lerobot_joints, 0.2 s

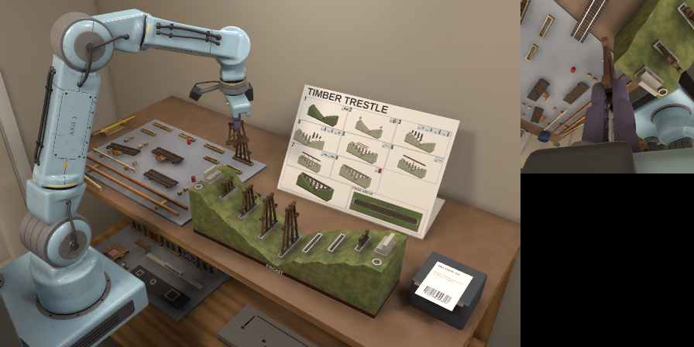R joints -1 17 -20 95 -15 80 -9, 518 -115 255, 5 2 -100, -58 -82 -4, 5. Torso joints 512. Base. Camera -320 -878 851, 64 53 -55, 63 -78 -2
{"j1.pos": -0.6, "j2.pos": 16.5, "j3.pos": -19.8, "j4.pos": 94.7, "j5.pos": -14.7, "j6.pos": 80.1, "j7.pos": -8.8, "grip.pos": 7, "t1.pos": 512.3, "forward.pos": 0.0, "left.pos": 0.0, "turn_left.pos": 0.0}

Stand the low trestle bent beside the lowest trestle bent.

{"j1.pos": 6.2, "j2.pos": 17.1, "j3.pos": -20.1, "j4.pos": 92.5, "j5.pos": -14.9, "j6.pos": 82.2, "j7.pos": -22.1, "grip.pos": 0, "t1.pos": 512.2, "forward.pos": 0.0, "left.pos": 0.0, "turn_left.pos": 0.0}
